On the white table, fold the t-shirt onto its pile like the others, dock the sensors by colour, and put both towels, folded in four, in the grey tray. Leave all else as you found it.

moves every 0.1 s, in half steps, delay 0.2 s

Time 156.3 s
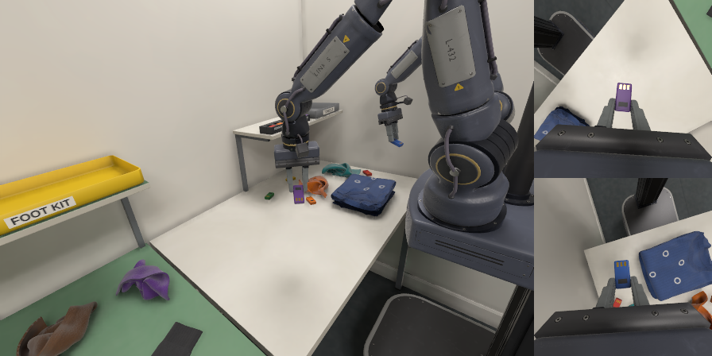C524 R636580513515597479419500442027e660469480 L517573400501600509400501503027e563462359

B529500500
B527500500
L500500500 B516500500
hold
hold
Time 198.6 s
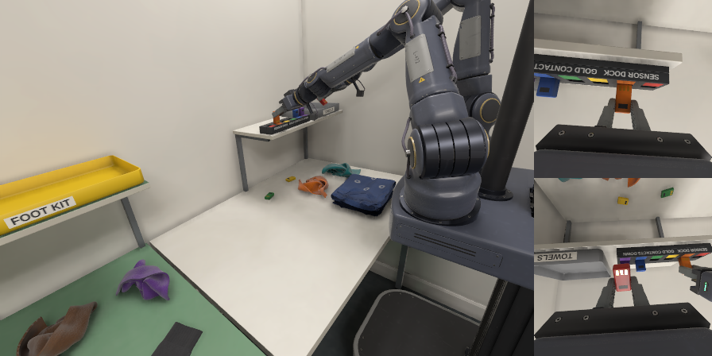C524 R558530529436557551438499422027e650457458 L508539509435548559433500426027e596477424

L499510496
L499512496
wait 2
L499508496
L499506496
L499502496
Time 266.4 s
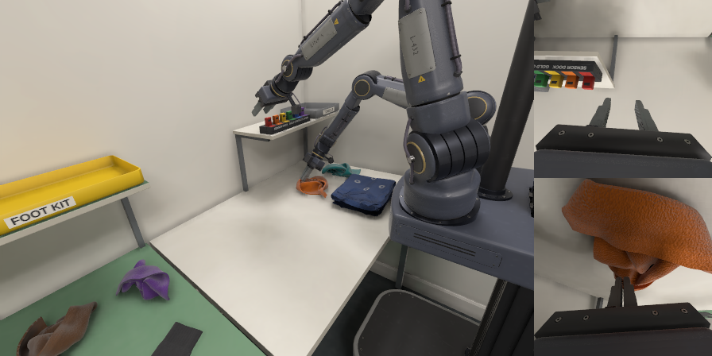C524 R536623526440579486537512408003e600513498 L493530473447557563424500436043e569459382

R527454475523506511500e562444522
R529454474523504511500e557452515
R526454473523504511500e527452488
R526454473524504508500
R525448476526506505500
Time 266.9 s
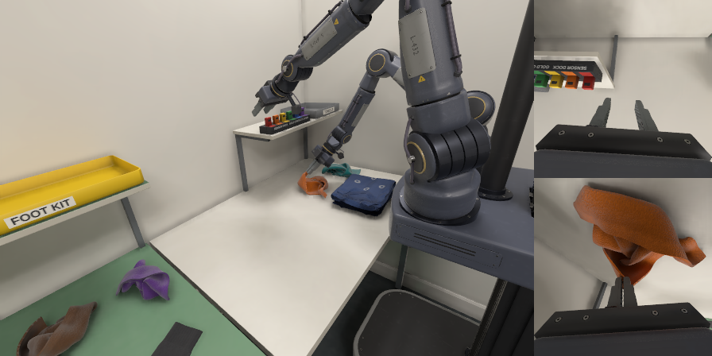C524 R543611519432573505530534411002e612498500 L493530473447557563424500436043e568459383

R526448478527506503500
R528446477526508501500
R526446478524508502500
R525446480522506501500
R522452483520506501500
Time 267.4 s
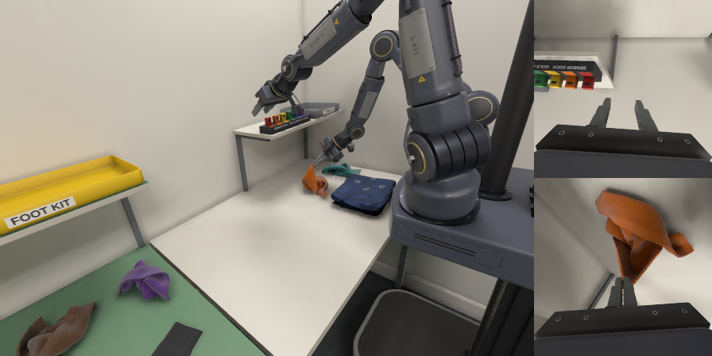C524 R549598513431568525524553419002e606484480 L493530473447557563424500436043e568459383

R517466487515504501500
R510480492508502499500
R505490496504502499500
hold
hold
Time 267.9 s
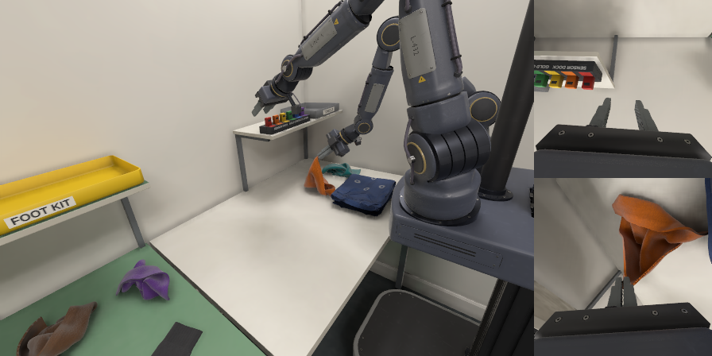C524 R553590511432565534521562425002e606478469 L493530473447557563424500436043e568459383

hold
hold
R502490499502500499500
R502480499504500499500
R504462500507498495500
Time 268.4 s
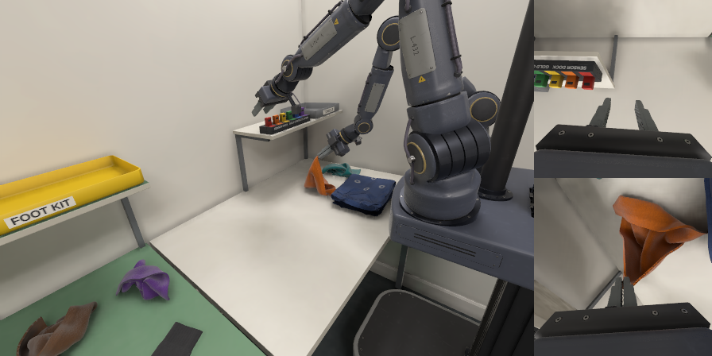C524 R553590511432565535521562425002e606478468 L493530473447557563424500436043e568459383

R504444500510498492500
R507430502511500489500
R506422500513500489500
R507418502512500487500
R507420502514498486500
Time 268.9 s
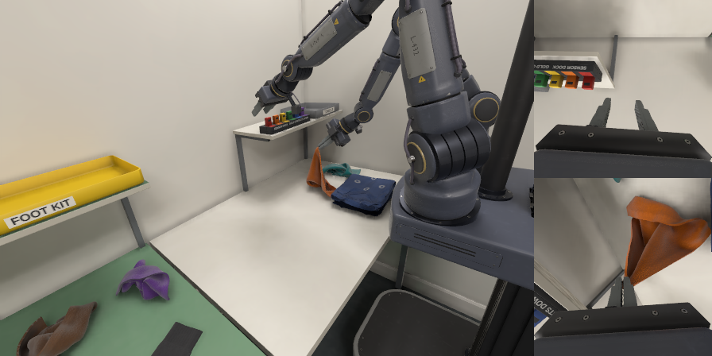C524 R554576511437567540527567430002e616468459 L493530473447557563424500436043e568459383

R507418502515498488500
R507416502515500488500
R509416501513500489500
R508418499511498489500
R508418499509498490500
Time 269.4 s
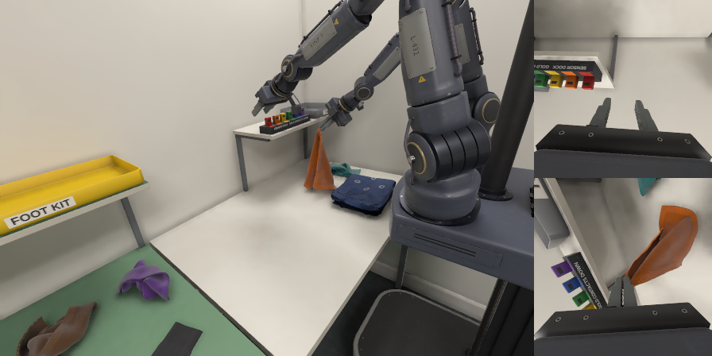C524 R555555511444568547535571439002e631460447 L493530473447557563424500436043e568459383

R507418497505498492500
R509416497504498494500
R511418496504498494500
R512420493504498494500
R512418491506498493500
